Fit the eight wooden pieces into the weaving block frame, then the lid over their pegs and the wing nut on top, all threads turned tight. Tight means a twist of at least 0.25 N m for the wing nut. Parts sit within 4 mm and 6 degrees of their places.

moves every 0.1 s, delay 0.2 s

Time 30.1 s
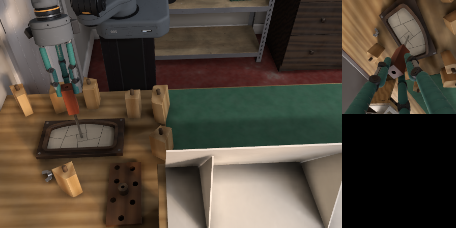C547 R426664428510594468475533591037e422585509

R500524501
R500524501
R500524500
R500524500
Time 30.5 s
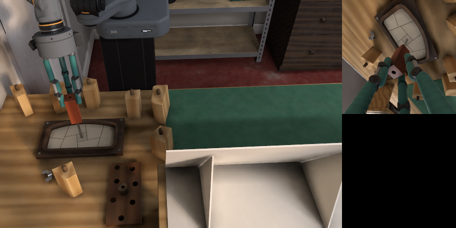C547 R426675428510594468475533591037e421586507

R500524500
R500523500
R500523501
R500520501
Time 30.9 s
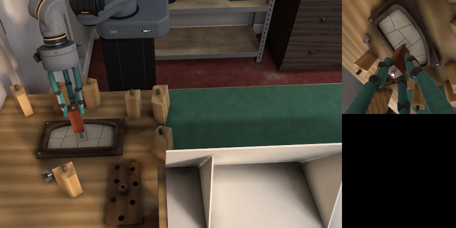C547 R426685428510594468475533591037e420588503

R500515501
R500510500
R500508500
R500505500
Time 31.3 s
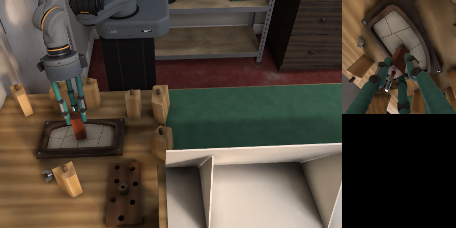C547 R426693428510594468475533591037e420590499

hold
hold
hold
hold
hold
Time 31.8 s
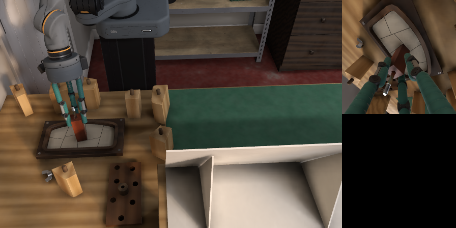C547 R426694428510594468475534591037e420590498

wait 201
R500500500500500500500
hold
hold
hold
hold
R500500500500500500519
hold
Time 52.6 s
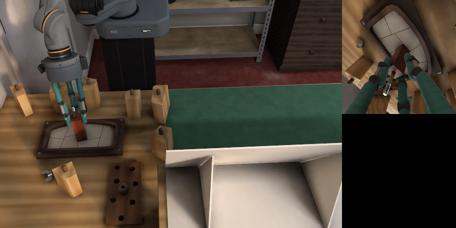C547 R426694428510594468475534591037e420590499

hold
hold
hold
hold
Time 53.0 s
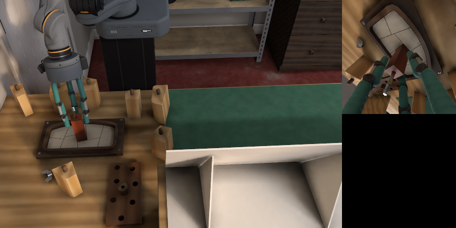C547 R426694428510594468475534591055e420590499

R500498501
R500493504
R499484506
R498475508501501500500
R498467508501504498497
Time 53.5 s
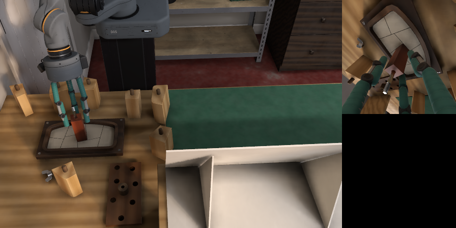C547 R426693428510594468475534591056e420589500

R500462505500508496500
R505465501500511495494
R515474497500513495500
R529486492500515494496
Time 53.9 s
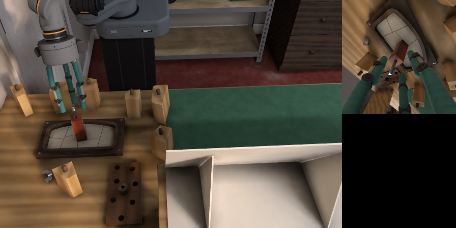C547 R426680431511594467482535592053e420585509

R542495488500516493500
R549501487500517492496
R552502486499518492500
R553502486499518492495
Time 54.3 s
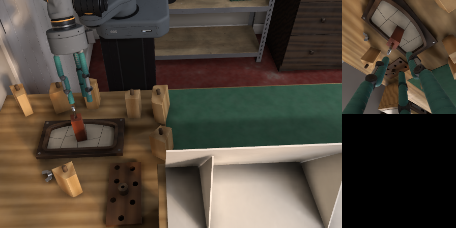C547 R437672429512593465505535594046e426584510

R553502487500518491500
R553503487500518491495
R552502486499518491500
R552502487499517491496
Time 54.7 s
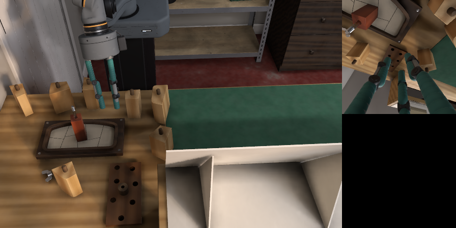C547 R460673424513591462534532588038e439584506

R551502487500516491500
R544503488500514492500
R533506490499511494500
R519509493499507496500
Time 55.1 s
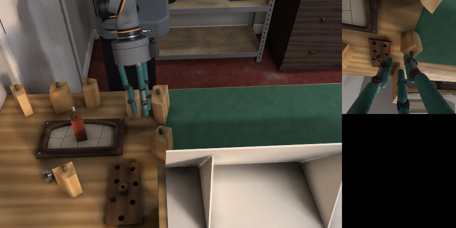C547 R482675419515590458559526577031e453586501

R508511495
R502510497
hold
R500501500
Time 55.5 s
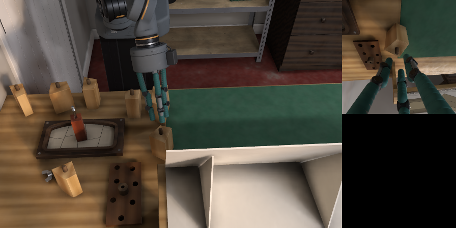C547 R492678416515589457569522569031e460588497

hold
hold
R500505498
R500511496
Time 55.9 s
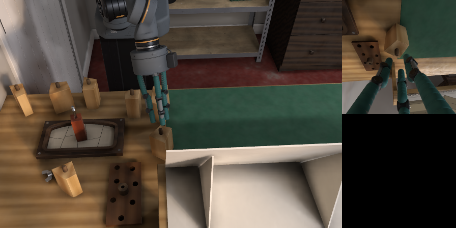C547 R492679415515589456569522569031e460588496

R500516495
R501517494
R501515495
R501511496500500500469
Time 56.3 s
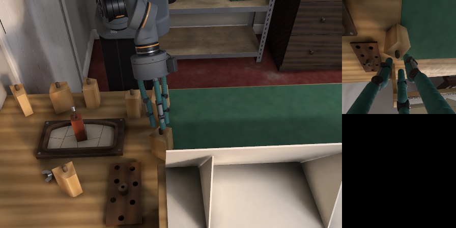C547 R492684414515589457569522569031e461590494

R501506498
R500503499
hold
hold
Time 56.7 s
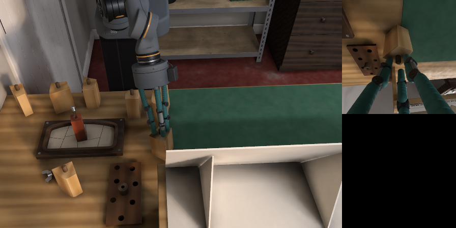C547 R492689412515589457569522569026e462592490

hold
hold
hold
R500493500
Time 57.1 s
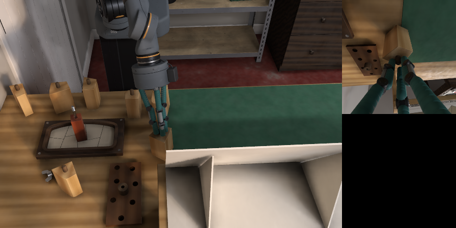C547 R492689412515589457569522569016e462592490

R498485501
R493473501500498500500
R485463502500496501500
R478456502500494501500
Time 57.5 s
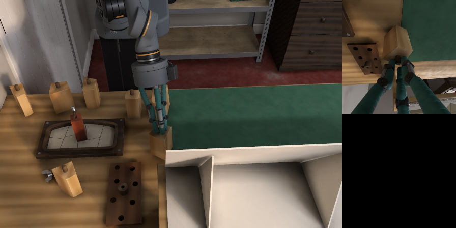C547 R492686412515589457569522569015e462591491

R474454502499493500500
R473453502499493500500
R471454503500493501500
R469459503500493501500
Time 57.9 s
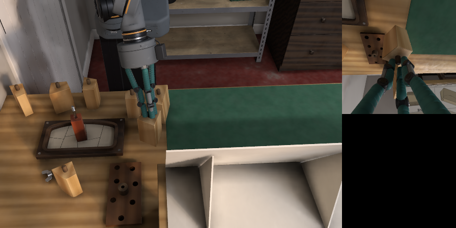C547 R484669413518589458563523574015e453587498

R466465503500493501500
R462471503500493500500
R458478504499493500500
R454486504499493501500
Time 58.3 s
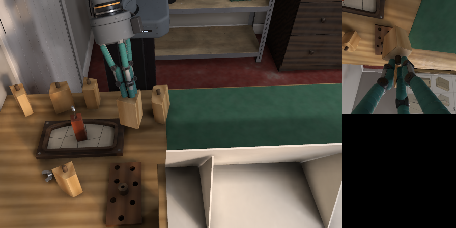C547 R471651414521589460554523581015e444586501

R450491505500493501500
R448496505500493501500
R446499505500493501500
R447501506500493501500
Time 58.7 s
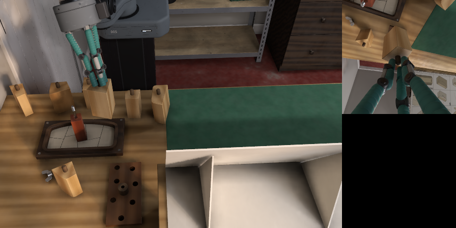C547 R452644415525589462545524586015e432586502

R450503506499493501500
R456510505499493501500
R463517504500494501500
R474527503500494501500
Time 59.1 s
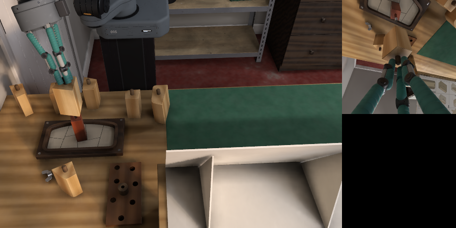C547 R429644417528589464535525590015e419588500

R483536502500493501500
R491544502500493501500
R497549501500494501500
R500548501500494501500
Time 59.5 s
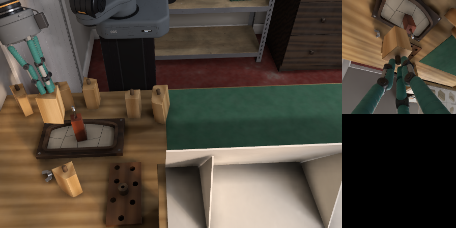C547 R417656418531589467526526593015e411591498

R502544501500495501500
R503532502500497501500
R503519502
R502507501
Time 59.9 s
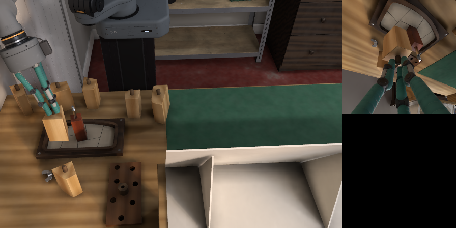C547 R416676418533589469517526595015e408594495

hold
hold
hold
R502500500
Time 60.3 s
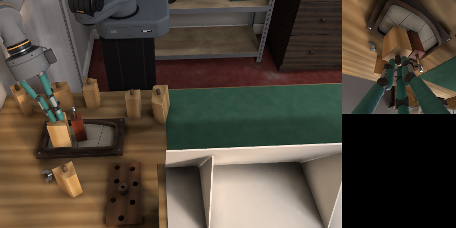C547 R417681418533590470516526595015e408595493

R504500500501500499500
R505500500502500498500
R505500500502500499500
R505501500502501499500
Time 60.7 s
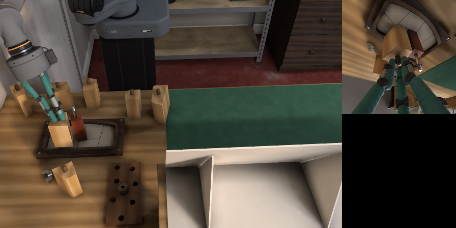C547 R418681418534590471516525595015e408595493

R504502500502501499500
R502503500
R501504500
R500505500
